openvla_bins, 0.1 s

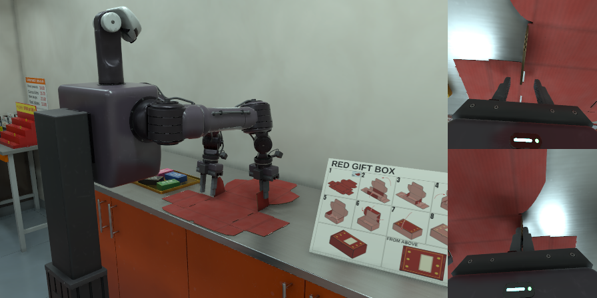R 157 178 1634, 6 96 26, 72 14 -68, 2. L -67 174 1749, -9 99 11, 72 15 -68, 50. Base. Camera 620, -2 -97 -24

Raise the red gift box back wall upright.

125 127 125 139 131 116 0 128 128 128 128 128 128 116 128 128 128
